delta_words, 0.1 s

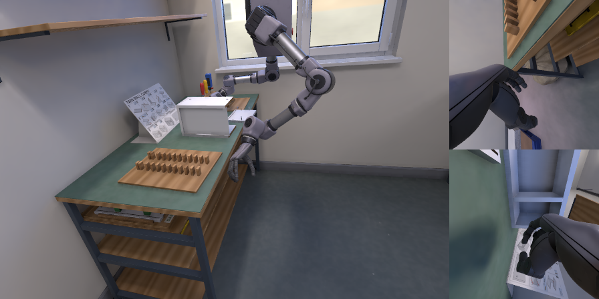R -185 551 1671, -82 57 1, -15 -21 -97, 7, tips 15 31 108, 22 62 110, 5 44 74, -11 40 66, -27 37 60. L 16 601 870, 21 83 -52, 96 -6 28, 65, tips 15 -6 124, 24 -87 125, 5 -87 125, -14 -86 122, -36 -87 109. Base. Camera 1417, -5 47 88, 99 11 0

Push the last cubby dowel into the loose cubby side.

R right 15 down 5 away 17 tipnear 2 cw 3 tipright 7 open 1t500499500i500501500m500500500r500500499l500500500 L close 1t500500500i500500500m500500500r500500500l499500499 B500500500
